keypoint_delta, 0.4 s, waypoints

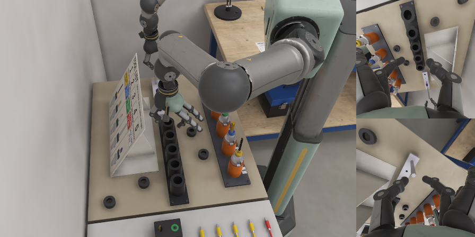R -94 937 1180, 8 100 5, 72 -9 69, 29, tips 0 -25 145, 23 102 129, 0 22 146, -23 101 131. L -22 816 714, 2 100 0, -99 2 15, 46, tips 0 33 145, 23 -103 129, 0 -31 147, -23 -102 129. Base. Camera 1951, 1 74 67, 100 -1 0

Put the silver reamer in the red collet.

R496500501501500504495501498t500500500i500500500m500500500r500502498 L500500500505499499496499501t500500500i500500500m500500499r500500501 B500500500
